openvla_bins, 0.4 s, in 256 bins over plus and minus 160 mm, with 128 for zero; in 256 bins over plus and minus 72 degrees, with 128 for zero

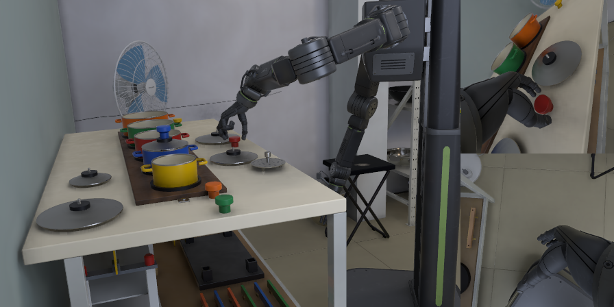R 387 262 1937, -40 79 -46, 11 54 83, 81, tips 13 -10 103, 18 89 104, 3 90 105, -11 90 102, -24 88 86. L 13 -54 1454, 6 97 23, 91 4 -41, 48, tips 12 -9 105, 20 -69 105, 5 -69 105, -8 -33 55, -18 -33 50. Base. Camera 1177, -6 -97 -24

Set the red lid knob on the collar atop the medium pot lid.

128 128 128 128 128 128 255 128 128 128 128 128 128 128 128 128 128 128 128 128 128 128 128 130 129 128 128 128 92 129 118 127 127 135 127 128 134 127 128 128 128 128 128 128 128 128 128
